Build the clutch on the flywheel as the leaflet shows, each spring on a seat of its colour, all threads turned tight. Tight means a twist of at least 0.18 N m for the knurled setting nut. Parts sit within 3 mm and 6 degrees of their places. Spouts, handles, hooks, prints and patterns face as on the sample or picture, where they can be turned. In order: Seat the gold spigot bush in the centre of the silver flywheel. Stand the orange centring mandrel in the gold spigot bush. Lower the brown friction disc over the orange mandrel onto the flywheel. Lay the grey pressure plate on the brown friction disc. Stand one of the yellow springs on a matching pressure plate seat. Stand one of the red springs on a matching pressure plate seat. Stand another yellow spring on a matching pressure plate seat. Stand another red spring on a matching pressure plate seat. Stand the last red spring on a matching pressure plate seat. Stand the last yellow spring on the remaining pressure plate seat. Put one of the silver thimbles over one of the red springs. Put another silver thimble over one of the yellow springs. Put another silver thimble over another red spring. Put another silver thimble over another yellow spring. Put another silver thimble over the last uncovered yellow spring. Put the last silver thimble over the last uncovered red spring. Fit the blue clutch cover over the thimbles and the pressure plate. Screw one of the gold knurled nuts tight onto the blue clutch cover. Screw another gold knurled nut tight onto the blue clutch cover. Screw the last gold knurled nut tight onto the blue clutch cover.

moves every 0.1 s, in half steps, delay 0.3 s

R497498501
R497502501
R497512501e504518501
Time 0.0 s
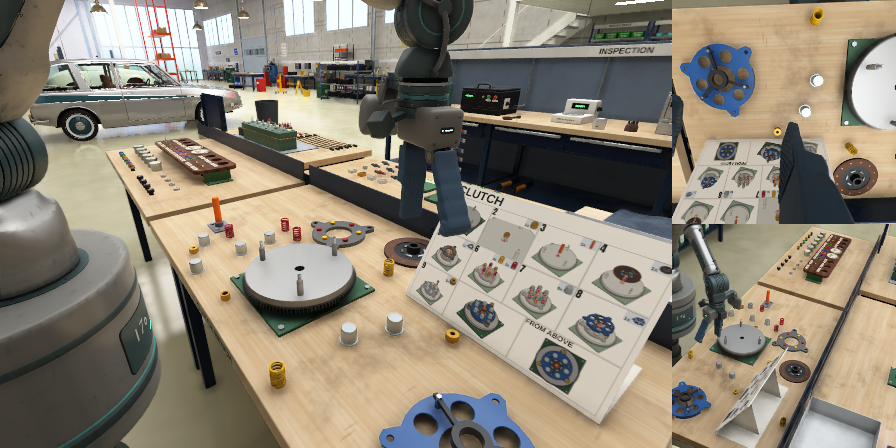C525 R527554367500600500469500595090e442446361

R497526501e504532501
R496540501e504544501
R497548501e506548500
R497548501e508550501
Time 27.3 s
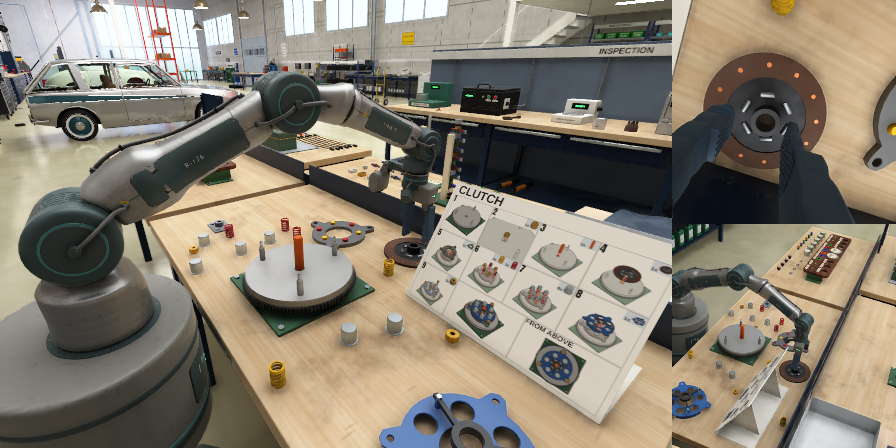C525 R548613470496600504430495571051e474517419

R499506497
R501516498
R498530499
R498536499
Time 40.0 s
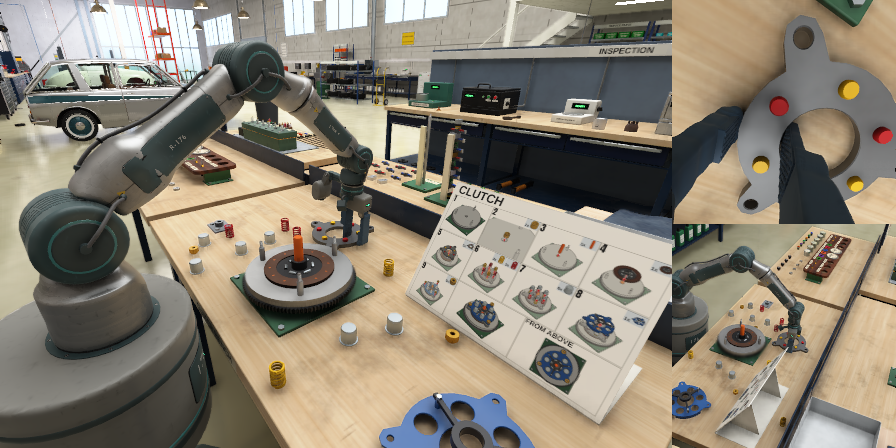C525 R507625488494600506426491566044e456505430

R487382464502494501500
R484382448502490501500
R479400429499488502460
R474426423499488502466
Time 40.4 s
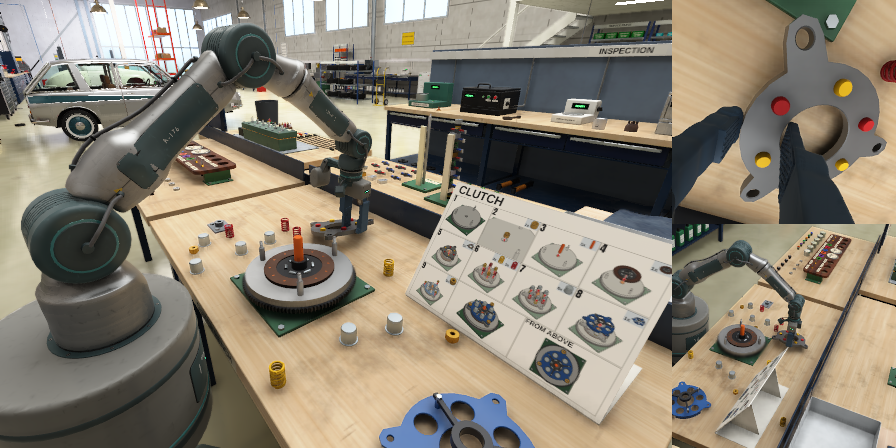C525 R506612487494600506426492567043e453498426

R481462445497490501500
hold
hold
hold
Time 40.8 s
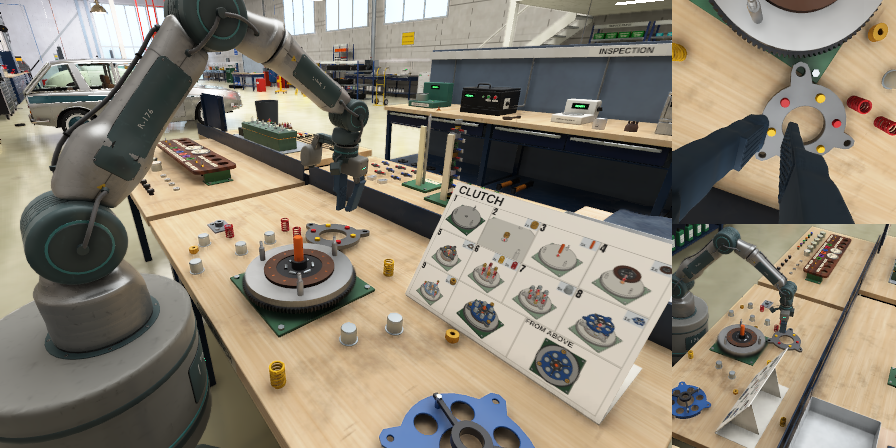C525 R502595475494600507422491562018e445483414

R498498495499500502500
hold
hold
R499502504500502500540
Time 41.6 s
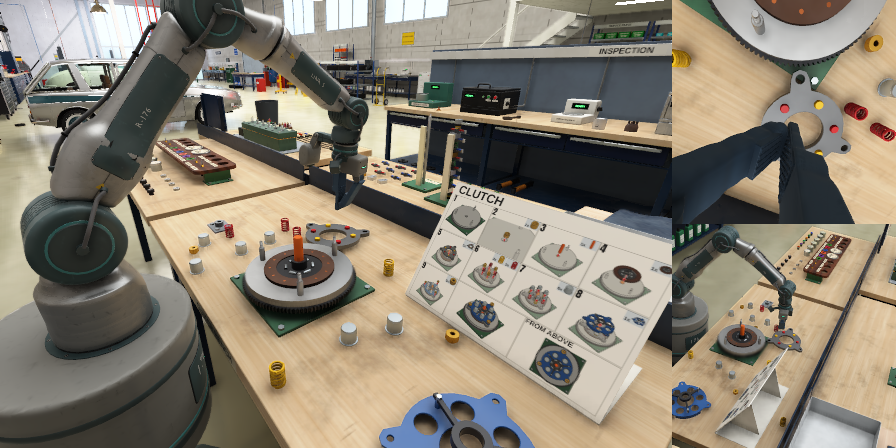C525 R501594473493600506421491561007e444482413

R499568532497514503500
R501552522499510502500
R500532511500506500500
R499514502
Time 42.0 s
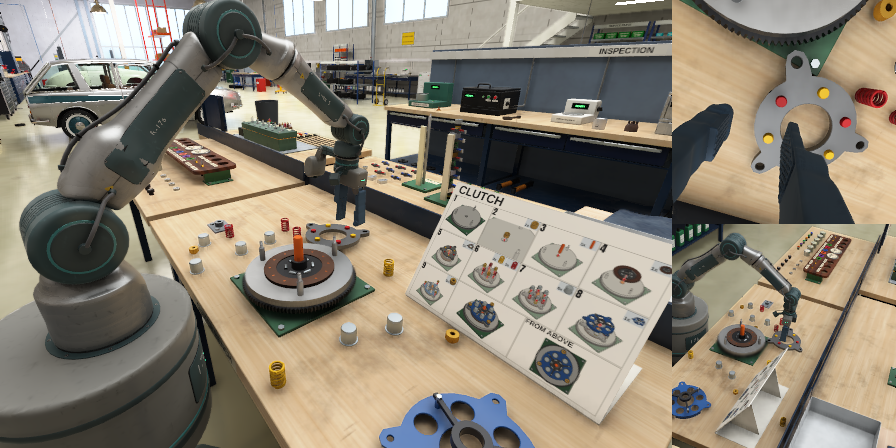C525 R502606480491600502428492569053e449490420

hold
hold
hold
R498506499
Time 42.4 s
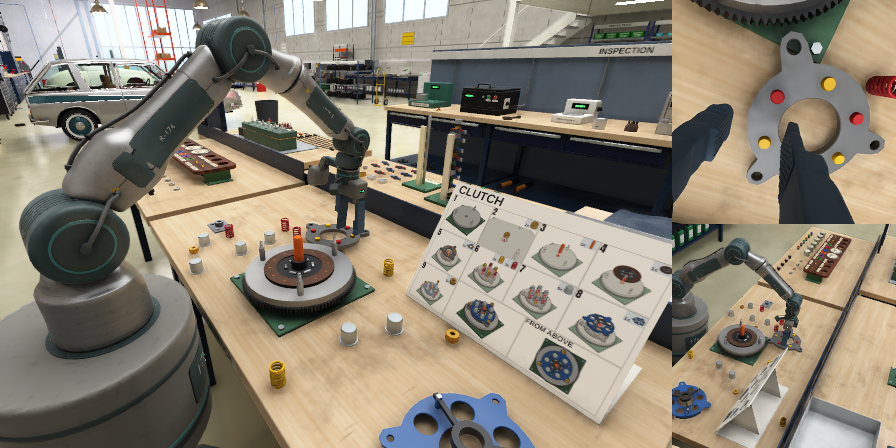C525 R502613482491600502431492572053e452496425

R498518499
R496536499501500498500
R497544497
R495540496
R499526497
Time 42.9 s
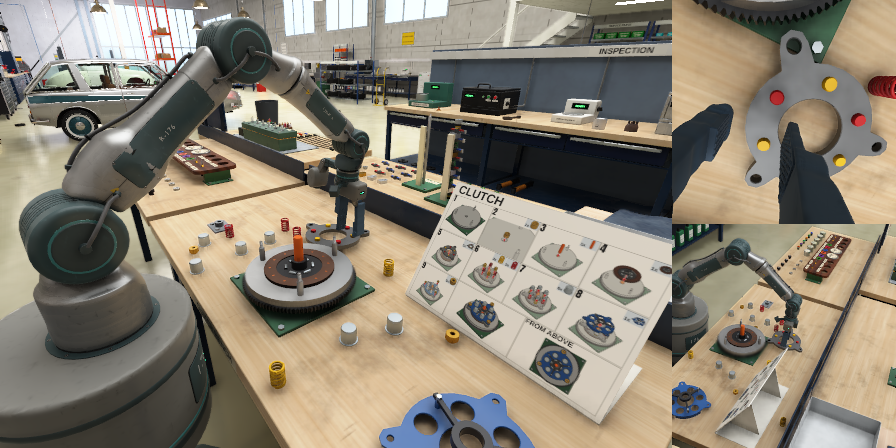C525 R502615482491600502431492572053e452496425

R499512497
R499504497
hold
R499498497
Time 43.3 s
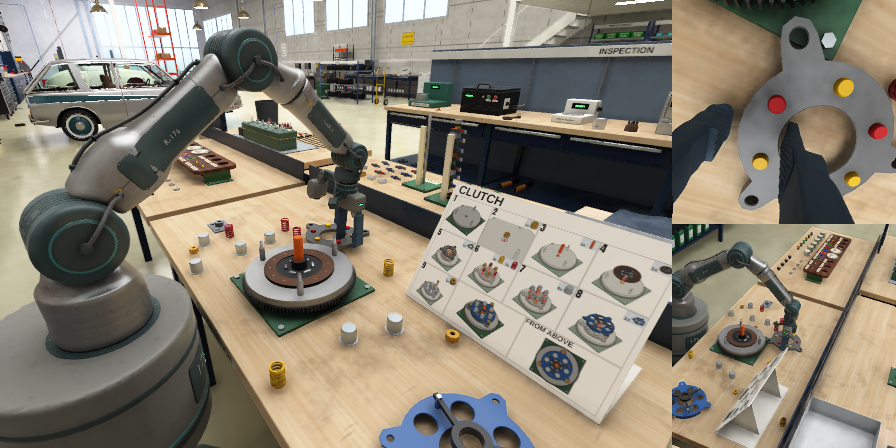C525 R502623482492600502431493572053e454500427

R499498497500498500460
R499498497500498500460
R499496497500500500460
R499496497500500500460
R499496497500502500490
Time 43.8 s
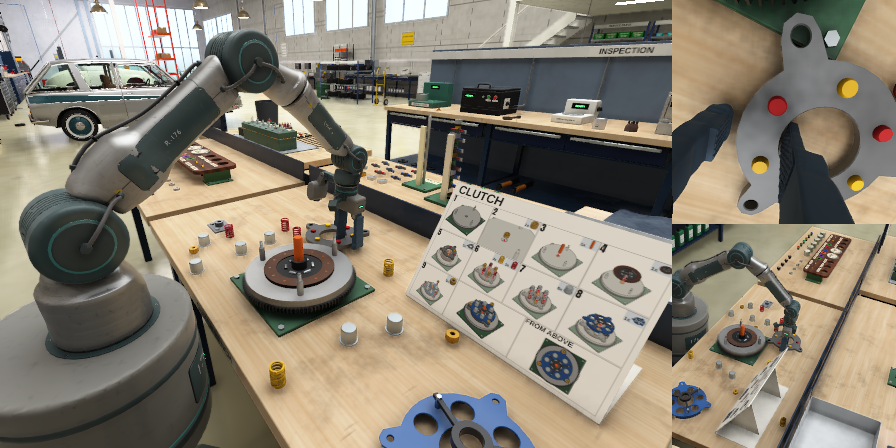C525 R502624482492600502430493572053e454500428

R500496500500502500490
R500496500500502500490
hold
hold
hold
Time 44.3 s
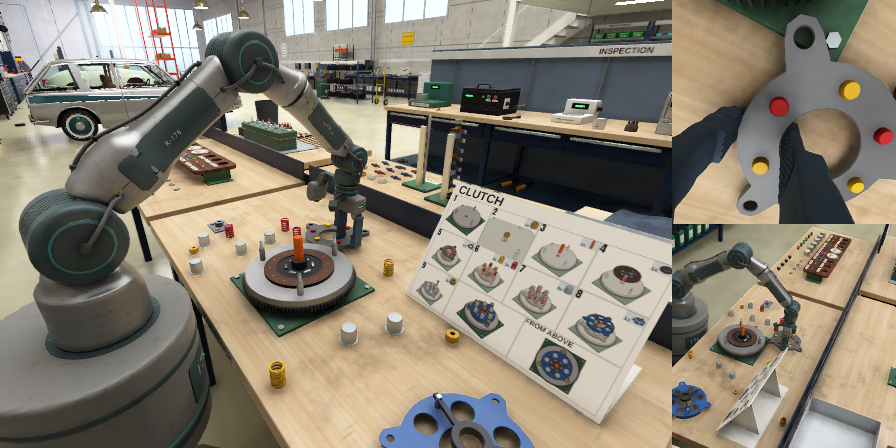C525 R501624482492600502430493571044e454500428

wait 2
R500488500
R500480500
R500472500
R499466497
hold
R499480497504500501500
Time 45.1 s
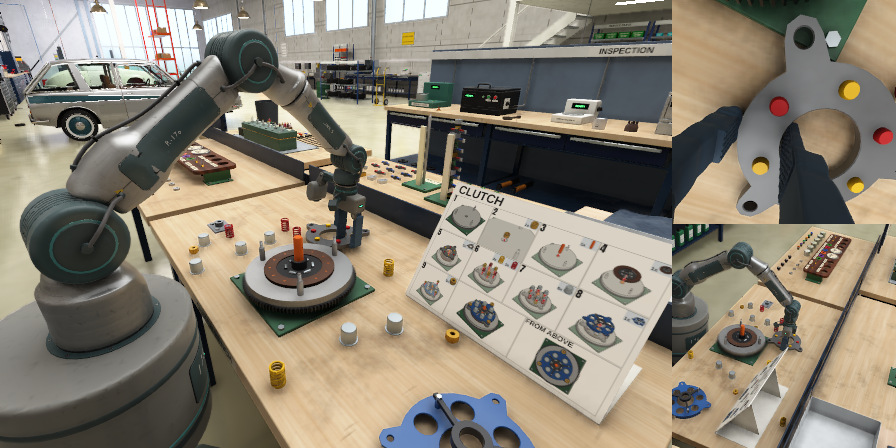C525 R502624482493600501430494571044e454500428

R501476498
hold
hold
R498496499
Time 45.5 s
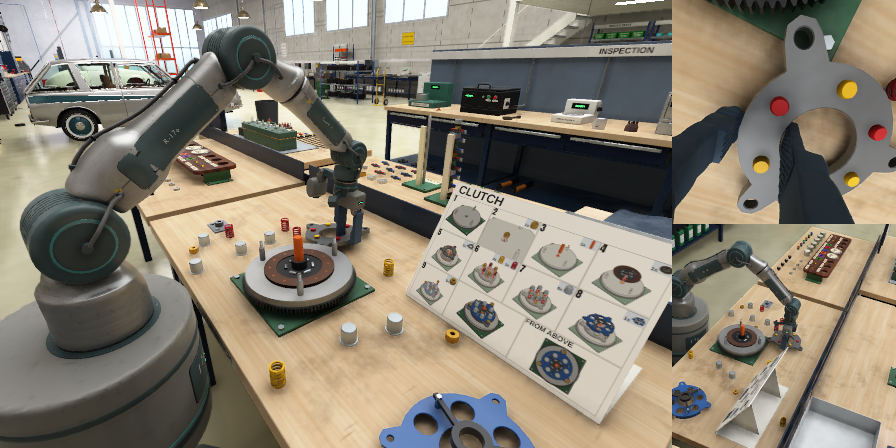C525 R501621482492600502430494571044e453499427

R499504497
R499510497
R497520497498502499510
R496514499497502497507
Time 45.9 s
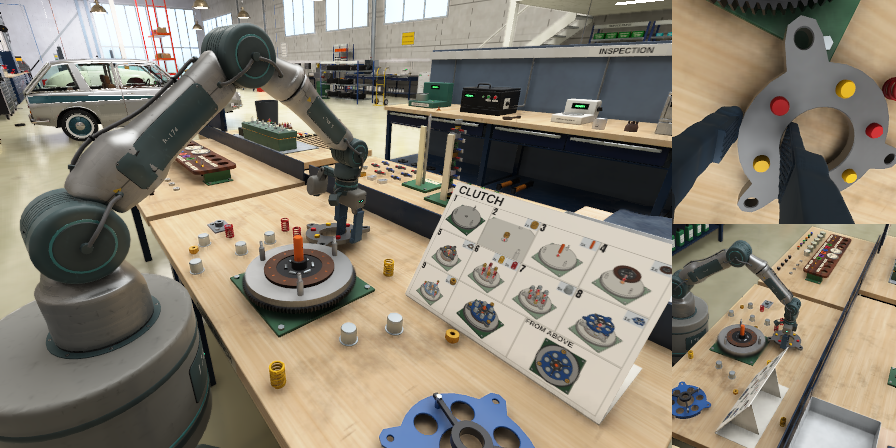C525 R502620482491600503430492571044e453498426

hold
R497502497496500499500
hold
R499500496
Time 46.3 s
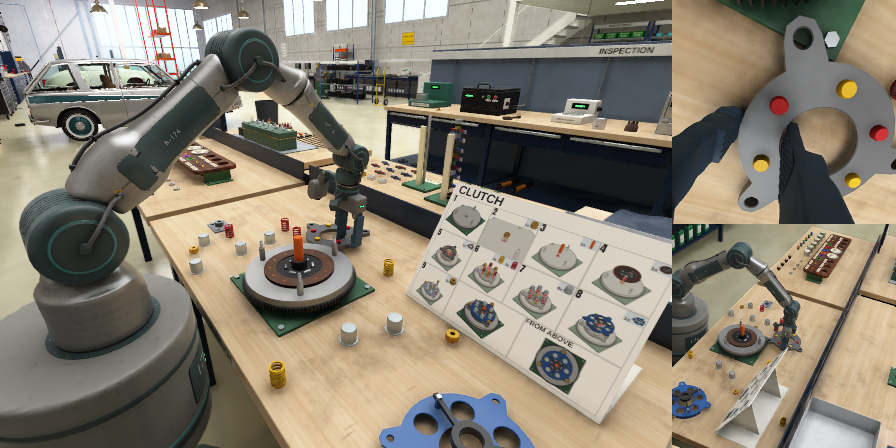C525 R502623482491599504430490571045e455500427

hold
hold
R497492501502502501500
R497486503
R497474501
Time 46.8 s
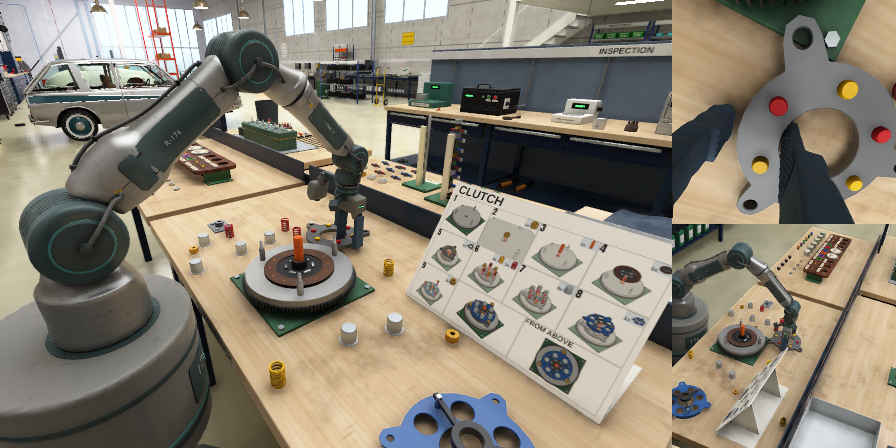C525 R502624482491600503430492571051e454500427

R497464501
R494466506
R485476514500500500487
R472488524
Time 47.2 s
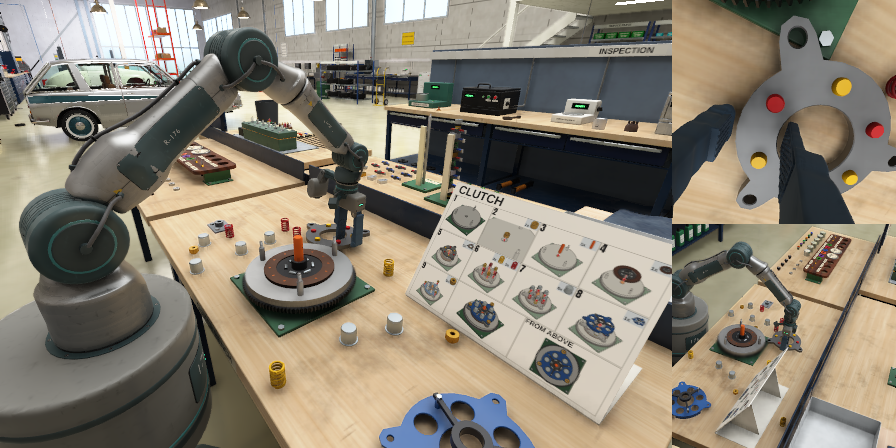C525 R501622483491600503431491572051e454499427

R465492534
R462498535
R465504532
R476510521
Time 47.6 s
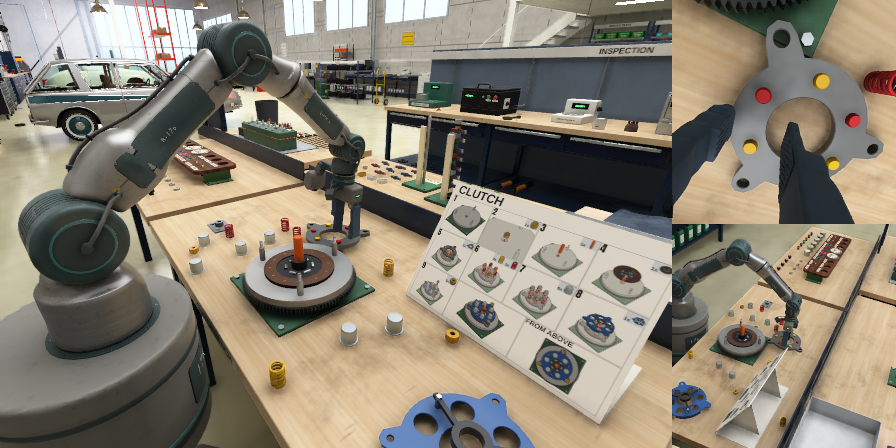C525 R498617486491600503431491572051e451497427

R485514512
R493518502
R496520499
R497520497
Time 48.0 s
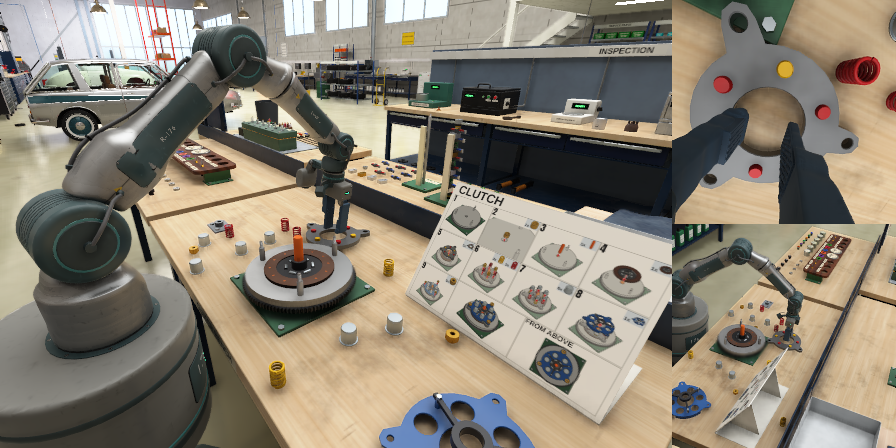C525 R492618493491600503431492572038e448498431

R496516499
R495510502
R492504504501500498540
R493500502501500498540
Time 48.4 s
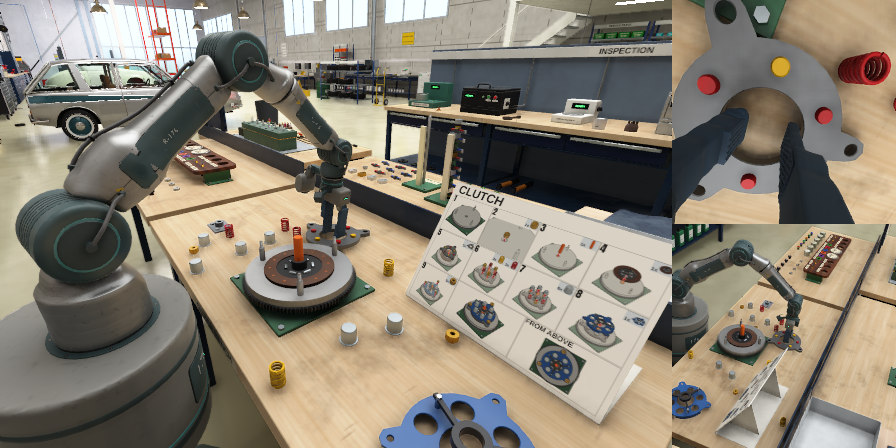C525 R491622493491600503431491572038e449500433

R496496501500500500540
R497496501500500500540
R497496501502500501540
R498496499502500501540
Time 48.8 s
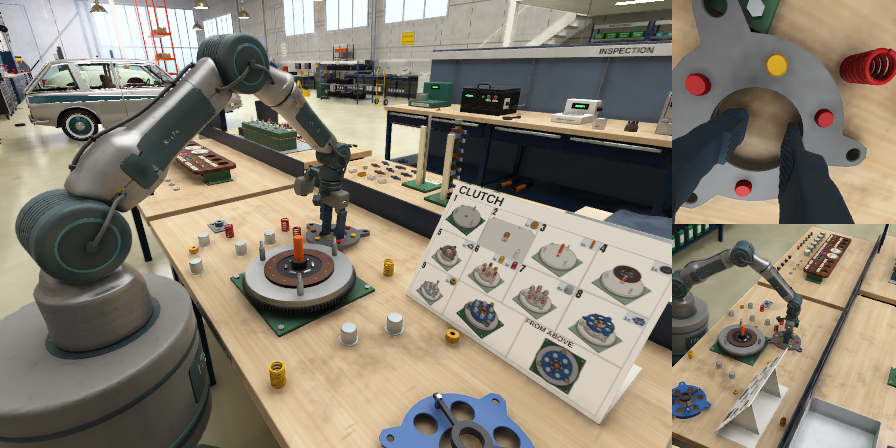C525 R490624494492600503431492572039e448501434

R498496499502500501540
R498496499502500501540
R498496499502500501540
R497496501502500501540
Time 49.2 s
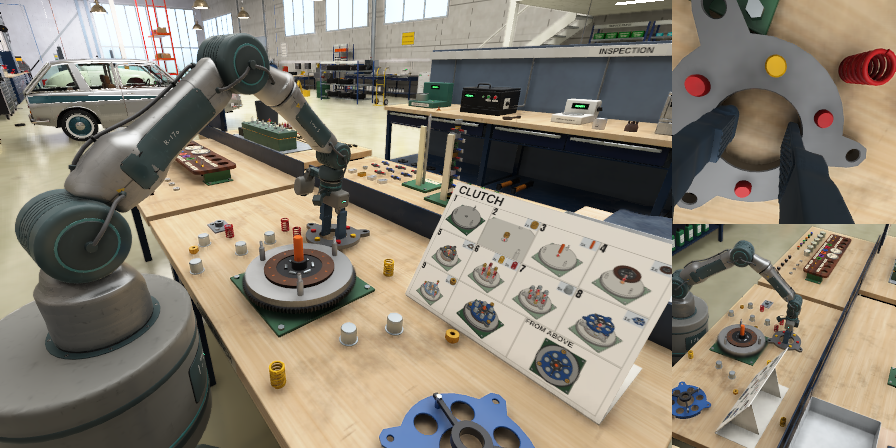C525 R490624494491600503431492572048e449501434

R497496501502500501540
R497496501502500501540
R498496499502500501540
R498496499502500501540
R498496499502500501540
R498496499502500501540
R498496499502500501540
R497496501502500501540
R497496501502500501540
R498496499502500501540
R498496499502500501540
R498496499502500501540
R498496499502500501540
R498496499502500501540
R498496499502500501540
R498496499502500501540
R498496499502500501540
R498496499502500501540
R498496499502500501540
R498496499502500501540
R498496499502500501540
R498496499502500501540
R498496499502500501540
R498498499502500501540
R498496499502500501540
R498496499502500501540
R498496499502500501540
R498496499502500501540
R498496499502500501540
R498496499502500501540
R498496499502500501540
R498496499502500501540
R498496499502500501540
R498496499502500501540
R498496499502500501540
R498496499502500501540
R498496499502500501540
R498496499502500501540
R498496499502500501540
R498496499503500499540
R498498499503500499540
R498496499502500501540
R498496499502500501540
R498496499502500501540
R498496499500500500540
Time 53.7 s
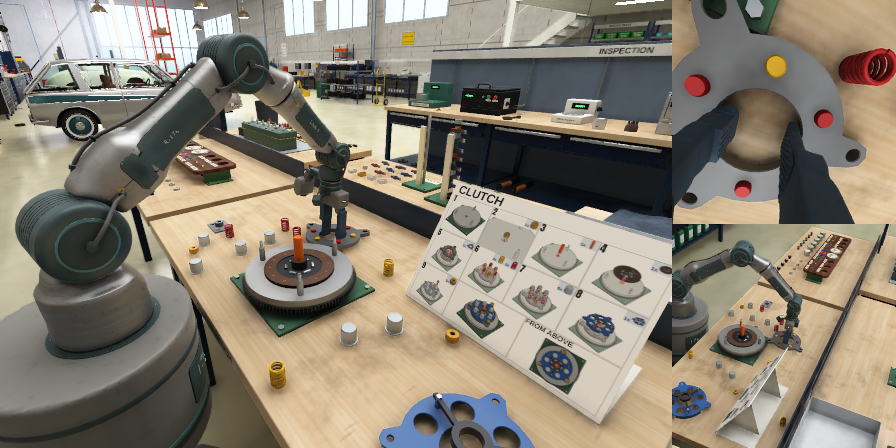C525 R490624494492600503431492572048e448501434

R498496499500500500540
R498496499502500501540
R498496499502500501540
R498496499502500501540
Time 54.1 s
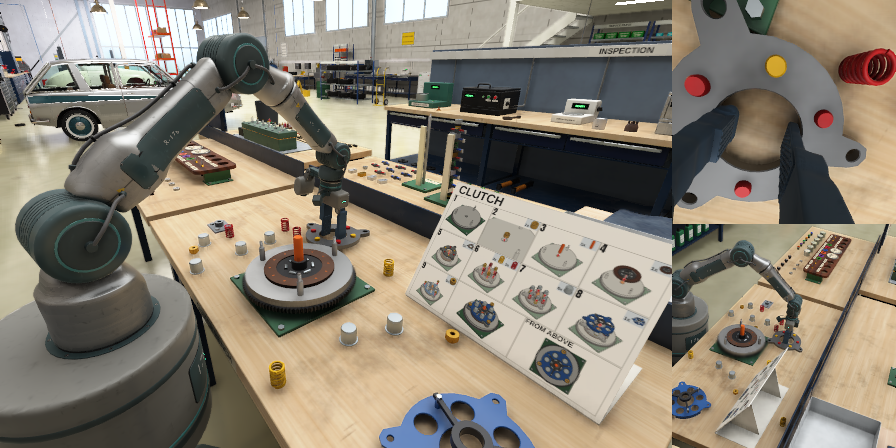C525 R490624494491600503431492572048e448501434

R498496499502500501540
R498496499500500500540
R498496499502500501540
R498496499502500501540
R498496499502500501540
R498496499502500501540
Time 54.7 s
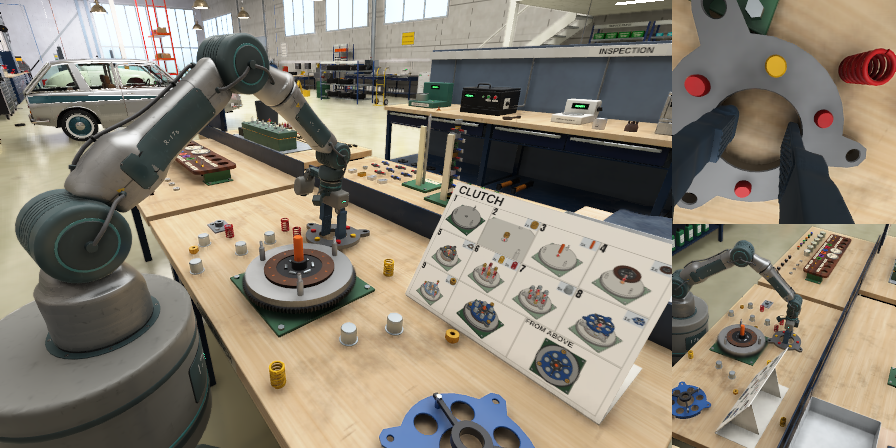C525 R490624494491600503431492572048e448501434

R498496499502500501540
R498496499500500500540
R498496499500500500540
R498496499502500501540
R498496499502500501540
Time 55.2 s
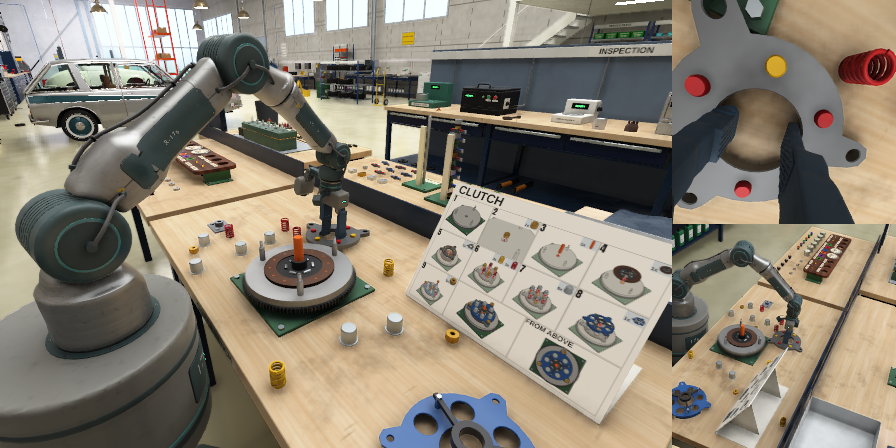C525 R490624494491600503431492572048e448501434

R498492499502500501540
R498484499502500501540
R498476499500500500540
R498468499500500500540
R501468498501500498540
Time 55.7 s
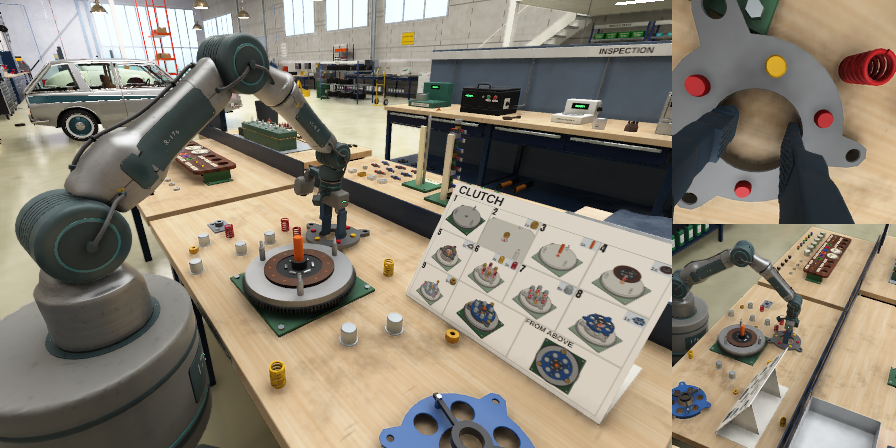C525 R490624494491600503431492572048e448501434

R501476496501500498540
R501484498501500498540
R501486498499500497540
R501486498499500497540
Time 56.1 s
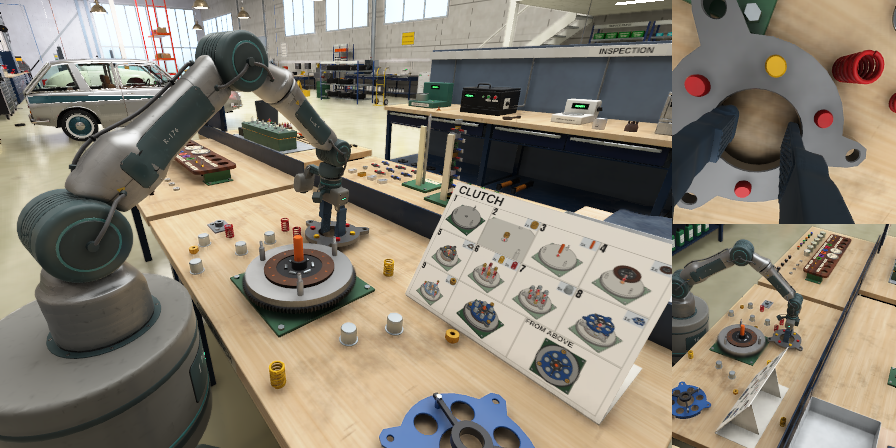C525 R490622494490599504431491572048e448500433

R499486497499500497540
R501486498499500497540
R499486497498500499540
R499486497498500499540
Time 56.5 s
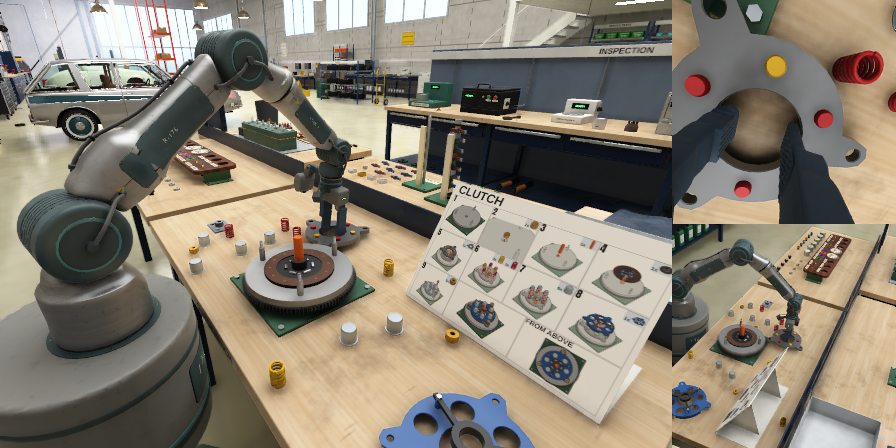C525 R490622494490599504431490572048e448499432

R499486496499500497540
R501478496499500497540
R499466496497500497540
R498446493497500497540
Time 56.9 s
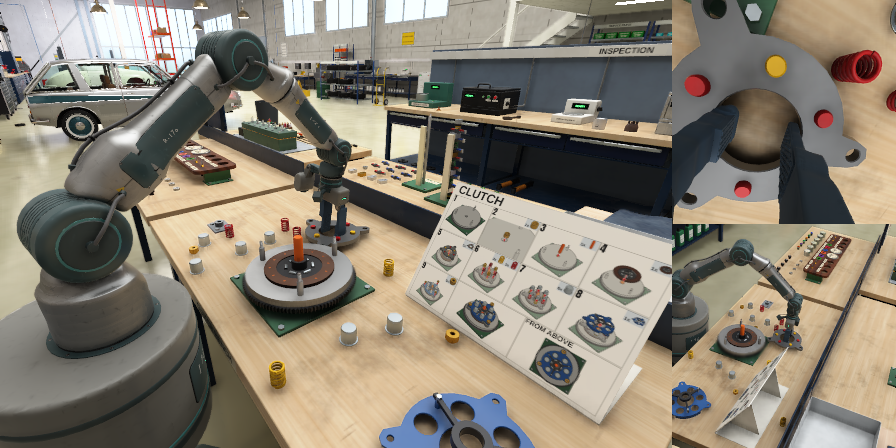C525 R490622494490599505431490572048e448499432

R494430487499498497540
R491418471501496498540
R489414458499492497540
R483420445499490497540
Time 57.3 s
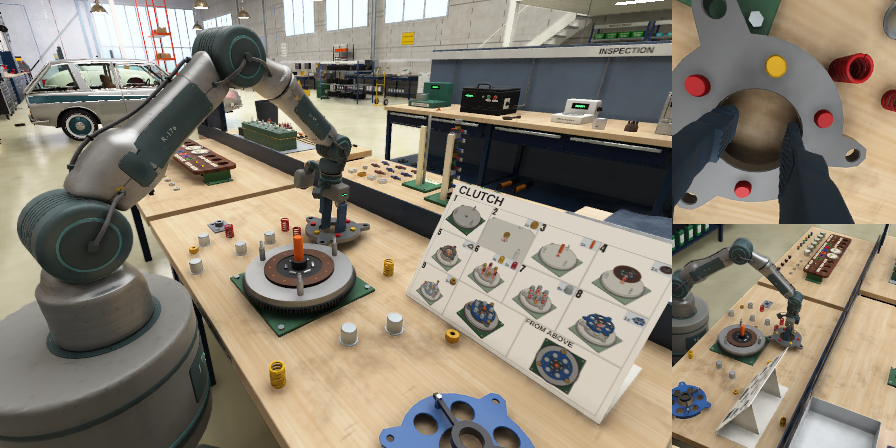C525 R490618494490599504431491572048e447497431

R480428438499490497540
R479438429499488497540
R479444422499488497540
R476452419499486497540
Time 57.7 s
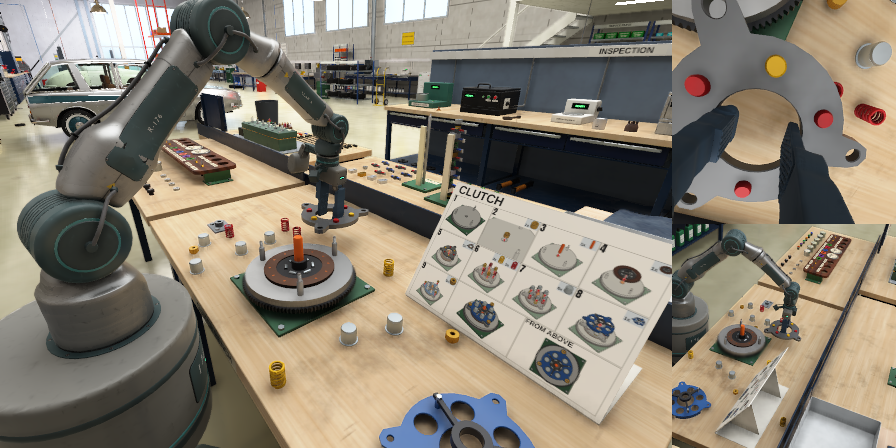C525 R488603487491599505428490568048e442486423

R474456417499486497540
R474462417499486497540
R475466415499486497540
R473472414497486497540
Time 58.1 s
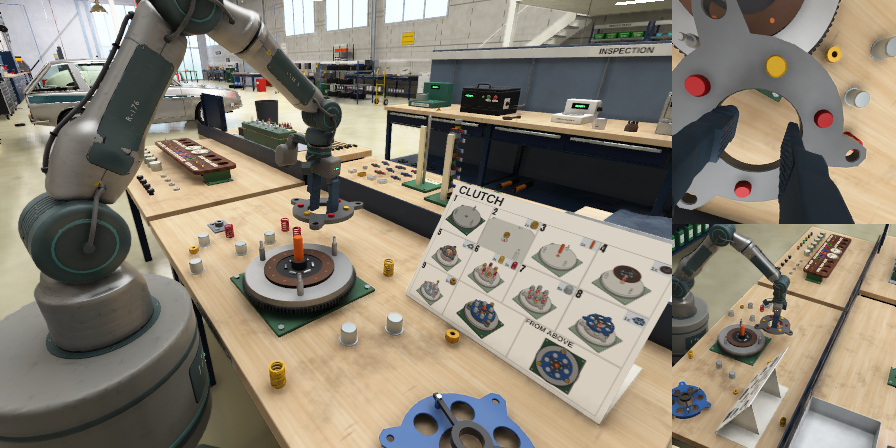C525 R483594472491599505422490562048e435476411

R473476414497486497540
R474482412499486497540
R474486412499486497540
R474492412499486497540
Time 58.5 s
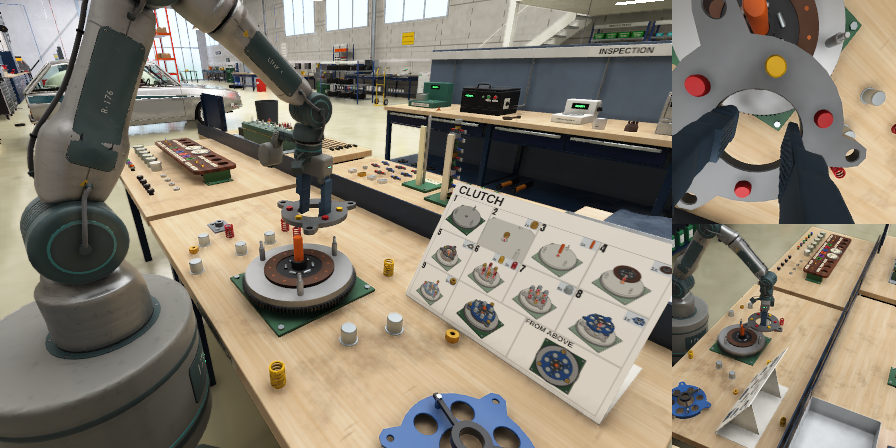C525 R478589455491600505416490553048e427468399

R474502419499486497540
R482522443499490497540
R492536469496496499540
R499534491496500499540
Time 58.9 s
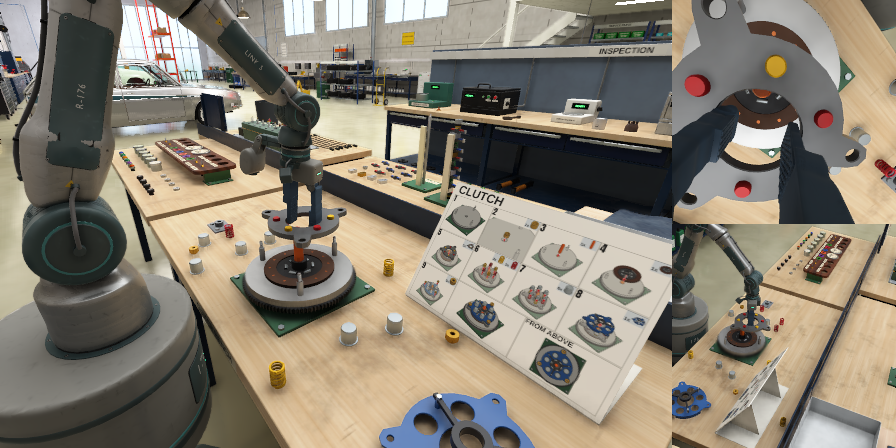C525 R472588437492600505411490544048e420464388

R501518498499500497540
R499500497499500497540
R498490495499500497540
R499488497499500497540
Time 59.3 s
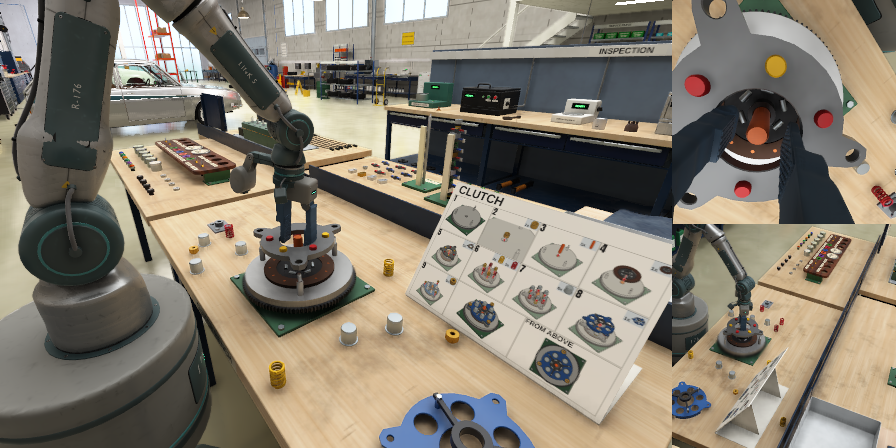C525 R470597429491600504409490539048e422464388

R499488497499500497540
R501488498499500497540
R501486498499500496540
R501488498499500496540
R499488497499500497540
